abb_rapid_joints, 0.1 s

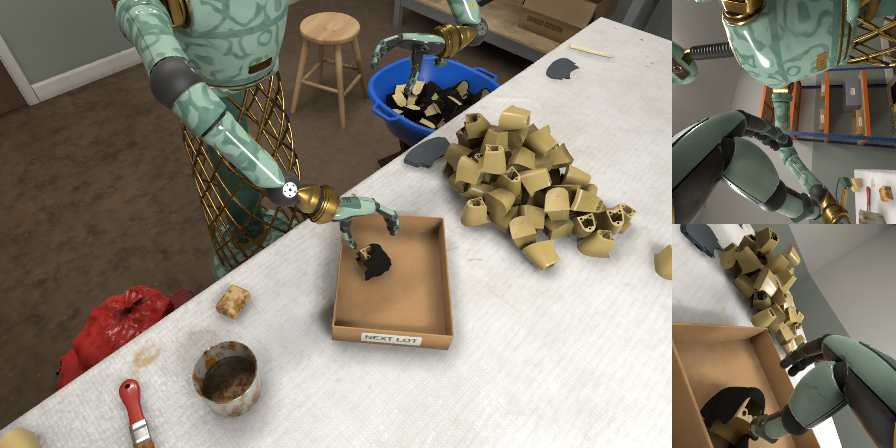R joints 92 20 35 64 62 -21 -149, 531 -74 87, 34 16 -93, 41 86 30, 61, tips 13 3 104, 17 77 105, 3 77 105. L joints 115 28 -2 76 -131 105 -9, 366 142 250, 18 -86 -48, 68 46 -57, 69, tips 12 2 104, 18 -80 106, 3 -80 105. Torso joints 683. Camera 852 -473 716, -47 45 -76, 69 72 0
T_ROB_R: MoveAbsJ [91.9,20.0,35.1,64.3,61.7,-20.6,-149.1], vmax, fine, tool0;
T_ROB_R: g_MoveTo 61.1;
T_ROB_R: Set_thumb [12.9,3.2,104.5];
T_ROB_R: Set_index [17.5,76.8,105.4];
T_ROB_R: Set_middle [3.2,77.0,105.0];
T_ROB_L: MoveAbsJ [115.0,27.6,-2.0,75.7,-131.1,105.1,-8.7], vmax, fine, tool0;
T_ROB_L: g_MoveTo 68.7;
T_ROB_L: Set_thumb [12.3,1.6,104.5];
T_ROB_L: Set_index [17.8,-79.8,105.6];
T_ROB_L: Set_middle [3.4,-79.8,105.3];
Set_torso [682.5];

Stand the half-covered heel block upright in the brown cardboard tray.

T_ROB_R: MoveAbsJ [82.3,19.3,40.1,55.4,61.0,-24.1,-157.3], vmax, fine, tool0;
T_ROB_R: g_MoveTo 55.3;
T_ROB_R: Set_thumb [12.6,5.5,104.5];
T_ROB_R: Set_index [17.5,75.2,105.4];
T_ROB_R: Set_middle [3.1,75.2,105.0];
T_ROB_L: MoveAbsJ [115.0,27.7,-2.0,75.6,-131.1,105.2,-8.7], vmax, fine, tool0;
T_ROB_L: Set_thumb [12.4,1.4,104.5];
T_ROB_L: Set_index [17.7,-80.0,105.6];
T_ROB_L: Set_middle [3.5,-80.0,105.3];
